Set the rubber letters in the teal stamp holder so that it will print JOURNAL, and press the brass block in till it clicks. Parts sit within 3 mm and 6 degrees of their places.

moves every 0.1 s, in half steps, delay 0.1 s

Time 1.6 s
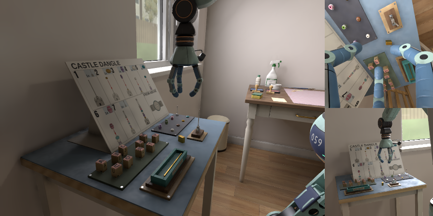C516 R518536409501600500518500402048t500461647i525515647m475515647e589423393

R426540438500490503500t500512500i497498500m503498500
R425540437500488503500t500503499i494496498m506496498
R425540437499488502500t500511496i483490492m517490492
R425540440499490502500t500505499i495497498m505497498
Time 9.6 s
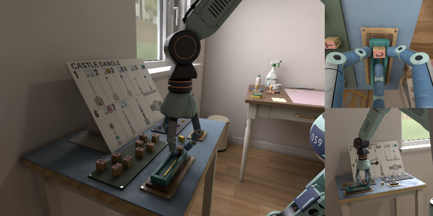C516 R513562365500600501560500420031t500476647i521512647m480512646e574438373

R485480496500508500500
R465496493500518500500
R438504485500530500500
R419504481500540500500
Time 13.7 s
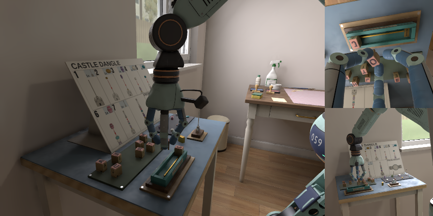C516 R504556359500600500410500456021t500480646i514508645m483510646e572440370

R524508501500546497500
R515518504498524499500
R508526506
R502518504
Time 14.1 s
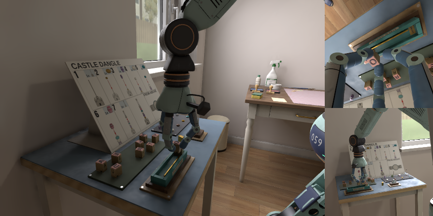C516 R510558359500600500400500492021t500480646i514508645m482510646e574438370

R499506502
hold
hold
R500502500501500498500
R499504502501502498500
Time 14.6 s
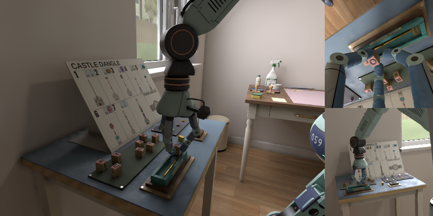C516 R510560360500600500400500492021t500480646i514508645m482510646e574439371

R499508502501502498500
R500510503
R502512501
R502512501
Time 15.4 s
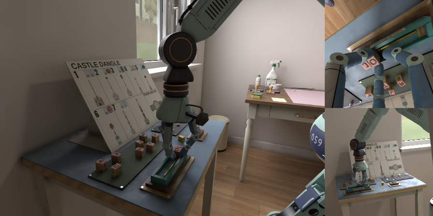C516 R510564360501600500400501493021t500480646i514508645m483510646e572441370

hold
Rt500502499m502497499
Rt500501500m501499500
Rt500499500i501500500m499500500
Rt500497500i503502500m497501500
hold
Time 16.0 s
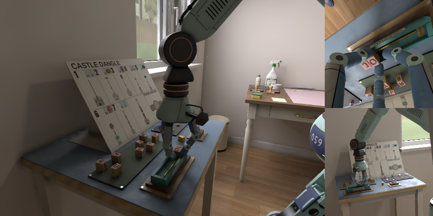C516 R510564360501600500400501493022t500480646i514508645m482511646e572441370

Rm498501500
R500498500t500499500i503502501m500501500
R500490500t500499500i503502501
R500480500i503502501m500500501
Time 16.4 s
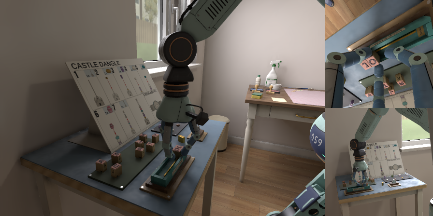C516 R510563360501600500400501493028t500477646i518510646m480512646e572441371

R500472500m499500500
R498470499
R482480494502494504500i501500500
R459494488505486509500
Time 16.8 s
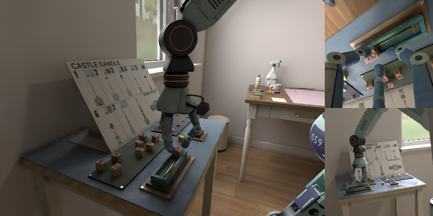C516 R510557360501600501400501492031t500476646i520512646m479512646e574438371

R427504480510476513500
R402502473514466518500
R393500468517464521500
R393500468518464519500
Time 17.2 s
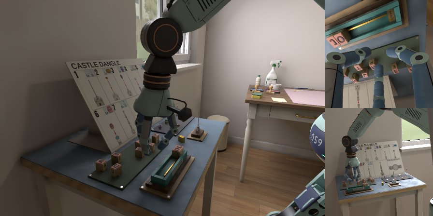C516 R492557355489599508404492472031t500476646i520512646m479512646e570445367

R414512474515470517500
R438522482510478513500
R466516492507488508500
R490506497
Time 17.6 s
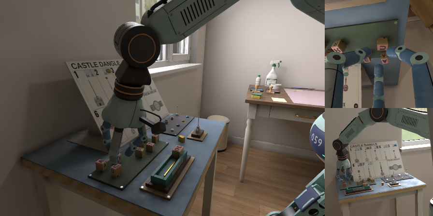C516 R475560351478597514413487452031t500476646i520512646m479512646e564459361

hold
hold
R496514499
R491524498
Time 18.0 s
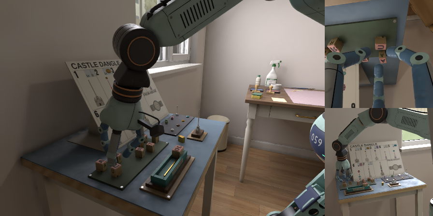C516 R474560350477596515413486452031t500476646i520512646m479512646e564460361

R494526498
R497522500
R500518500
R500510500t500504500i496498500m503498500
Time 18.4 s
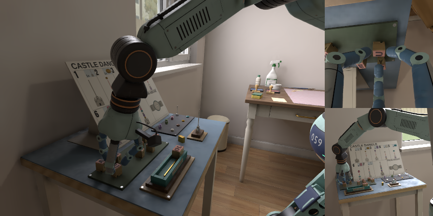C516 R473566350477596515413487452031t500476646i520512646m479512646e562464360

R500504500
R500502500m503498500
Ri498499499m502499499
Rt500502499i497497498m503499499
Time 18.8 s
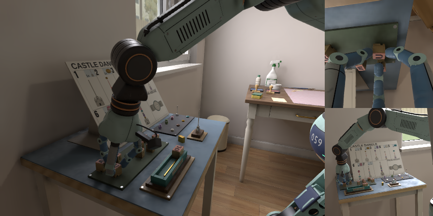C516 R473567350477596515413486452025t500480646i518511647m482510646e562465360

Rt500503499i496497498m503498499
hold
Rt500503499i497497499
hold
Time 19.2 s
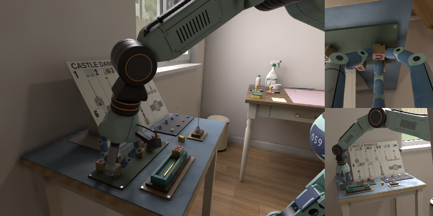C516 R473567350477596515413486452022t500480646i516511646m485509645e562465360

R500498500
R500484500
R500470500
R500460500
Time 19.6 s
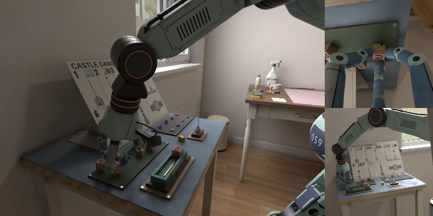C516 R473565350477596515413486452022t500480646i516511646m485508645e562464360

R503458500500498500500
R513462503500484497500
R526470505500464493500i498496499
R543482510499440489500
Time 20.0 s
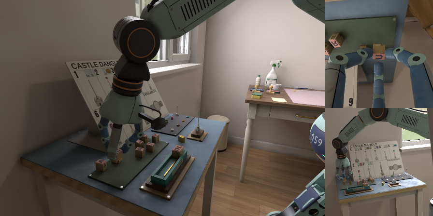C516 R475556351477596513418488444021t500480646i516511646m485508645e565458361

R557494514497420488500
R565500514497412490500
R566500513496410495500
R565500514495410496500
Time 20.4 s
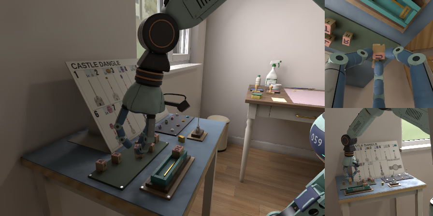C516 R488555353481598498463491407022t500480646i517510646m485508645e570445367

R565500514494408501500
R563500513494408505500
R561500512492412507500
R547504511492430507500
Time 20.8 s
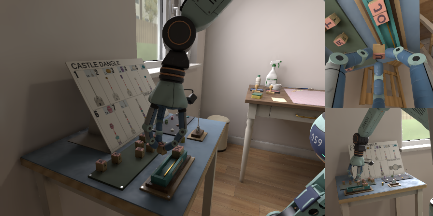C516 R503555355485597483531488406022t500480646i517510646m485508645e575436373

R533510510495452506500
R518518506498476503500
R508524506
R504518505500498500500
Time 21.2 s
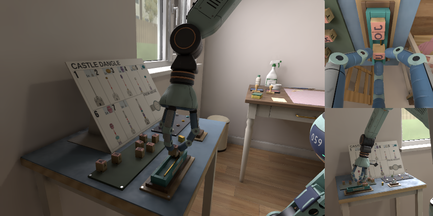C516 R509557357488596475557487419022t500480646i517510646m485508645e577434377

hold
R500502500
hold
hold
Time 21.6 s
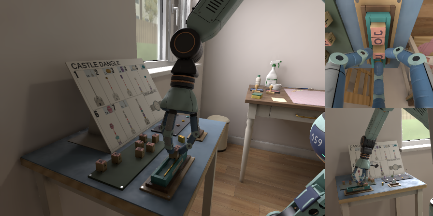C516 R509559358488596475558487419022t500480646i517510646m485508645e576435377

hold
R500500503
R501502506501496498500
R501506506
R500510503
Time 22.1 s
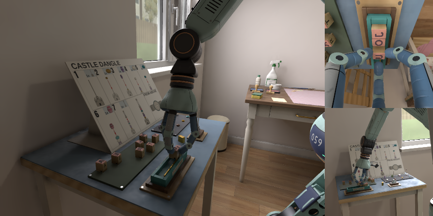C516 R510560358489596476559487420022t500480646i517510646m485508645e576435377

R502510501
R502510501502500501500
R500510503
hold
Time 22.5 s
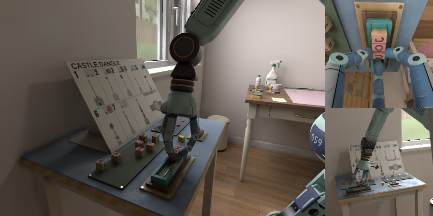C516 R510562359489596476559487420022t500480646i517510646m485508645e575436377

R500502500
hold
hold
Rt500502499i499498499
Rt500501500i500499500
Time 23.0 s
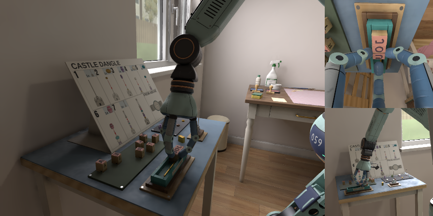C516 R510563359489596476559487420022t500480646i517510646m485508645e574437377

Rt500498500i502501500m498501500
Rt500497500i503501500m497502500
Ri502501500
hold
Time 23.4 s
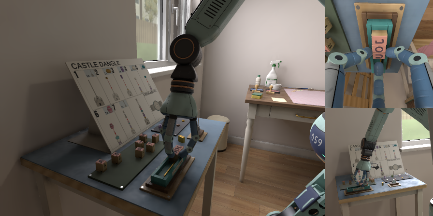C516 R510563359489596476559487420025t500478646i519511647m484509645e574437377

R500496500t500499500m498501501
R500486500i501500500m498502501
R500476500m498502501
R500468500m498501501
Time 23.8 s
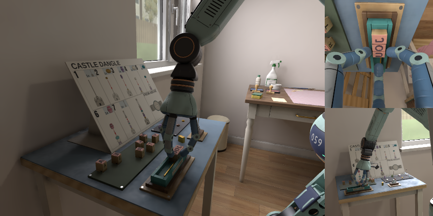C516 R510561359489596476559487420029t500477646i520512647m481511646e575436377

R491474505501500498500
R469492514508496496500
R437506522518494493500
R407508532527492488500
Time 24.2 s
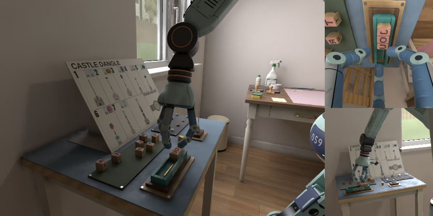C516 R507557360490597479560489421031t500477646i521512647m480512646e575435378

R401510537530492488500
R420518532525494491500
R451520521516496495500
R480512510
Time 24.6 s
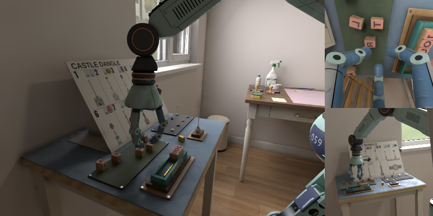C516 R488559368499600497564498423031t500476646i521512647m480512647e564454375

hold
R500500500
hold
hold
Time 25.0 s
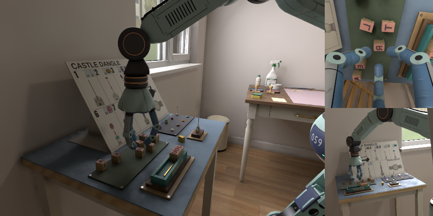C516 R485561369500600500564500423031t500476646i521512647m480512647e562458375

R500514500
R501526498
R500526500500498500500
R500522500
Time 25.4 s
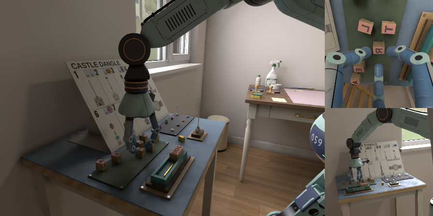C516 R485564369500600500564500424031t500476646i521512647m480512647e562460375

R500518500
R500512500t500504500i496498500m504498500
Rt500503499i496498498m504498498
Rt500504500i496498500m503498500
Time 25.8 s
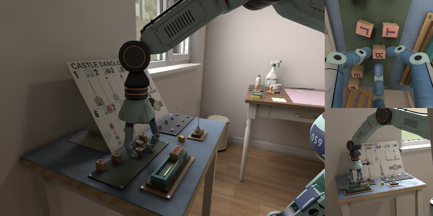C516 R485568369500600500565500424027t500479646i519511647m481511647e561462374

Rt500502499i496498499m503498499
Rt500502499
Rt500503499i496497498m503498499
Ri497496498
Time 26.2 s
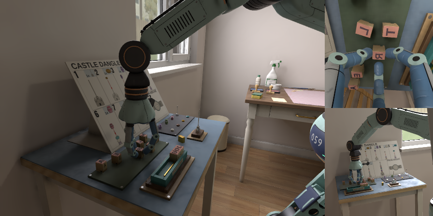C516 R485568369500600500565500424022t500480646i517511646m485509645e561462374

hold
hold
R500484500i498496499
R500468500
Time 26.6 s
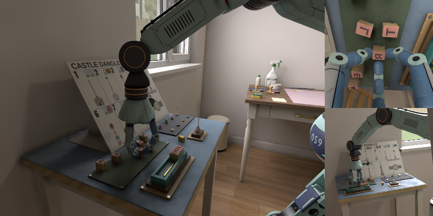C516 R485567369500600500565500424021t500480646i516510646m486508645e561462374

R500460500
R505458496
R519462485500504500500
R542472469500506500500
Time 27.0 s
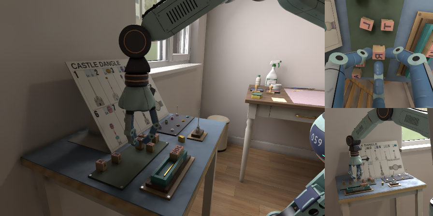C516 R486558369500600500565500424021t500480646i517510646m486508645e563457375

R570484445500508500500
R589494430501512498500
R578502438500510497500
R554510459498506499500
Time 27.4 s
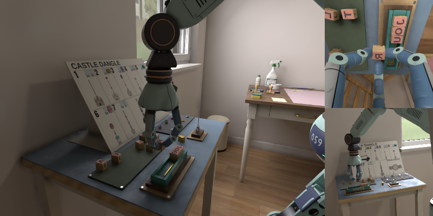C516 R502556356499600501559501419021t500480646i517510646m486508645e571443370

R528520484498504499500
R510524500
R502518504
hold
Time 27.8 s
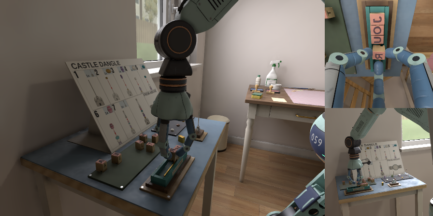C516 R507560353500600500557500418021t500480646i517510646m486508645e573441367

R499500502
hold
hold
R500504503503498500500
R501508506503494500500
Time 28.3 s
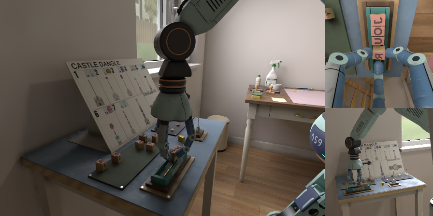C516 R507560353500600500557500418021t500480646i517510646m486508645e572441367

R499510504
R500510503
R502510501
R502510501
